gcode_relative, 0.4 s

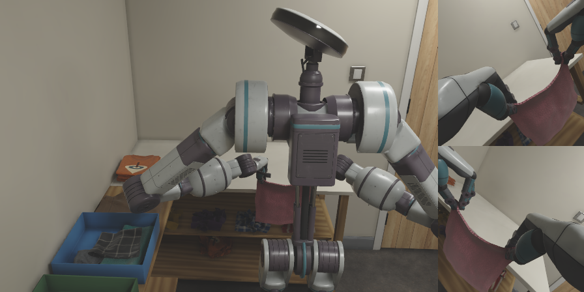R 454 -109 912, 40 14 -91, 85 30 42, 0, tips 21 46 154, 30 64 155, 5 59 153. L 450 111 912, 39 -14 -91, -86 29 -42, 0, tips 22 -46 154, 30 -62 155, 8 -64 156. Base. Camera -1224 227 1815, 91 5 -41, 5 -100 0

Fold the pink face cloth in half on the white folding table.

T1 G91 G1 X46.8 Y-0.1 Z6.1 A-0.2 B0.6 C-0.9 S0.0
T2 G91 G1 X45.4 Y-0.3 Z4.5 A-0.1 B0.8 C1.2 S0.0
